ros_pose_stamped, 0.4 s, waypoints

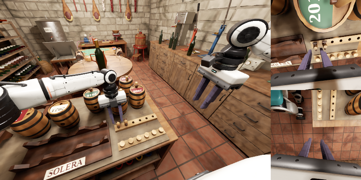R 320 -389 270, 0 0 -100, 99 -17 0, 38. L 460 -27 109, -21 0 -98, 0 -100 0, 36. Base. Head -19 39. Camera 151 -28 561, 74 -25 -63, -33 -94 0
right_pose: {position: {x: 0.3196, y: -0.3892, z: 0.2703}, orientation: {x: 0.765, y: 0.644, z: 0.000, w: 0.001}}
right_gripper: {position: 0.0385}
left_pose: {position: {x: 0.4604, y: -0.0270, z: 0.1086}, orientation: {x: -0.994, y: 0.001, z: 0.105, w: 0.000}}
left_gripper: {position: 0.0356}
base: {forward: 0.0000, left: 0.0000, turn_left: 0.000}
head: {pan: -0.333, tilt: 0.678}

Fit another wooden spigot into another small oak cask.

right_pose: {position: {x: 0.3200, y: -0.3892, z: 0.2699}, orientation: {x: 0.765, y: 0.644, z: -0.001, w: 0.001}}
left_pose: {position: {x: 0.4600, y: -0.0268, z: 0.0609}, orientation: {x: -0.994, y: -0.003, z: 0.106, w: 0.000}}
base: {forward: 0.0000, left: 0.0001, turn_left: 0.000}
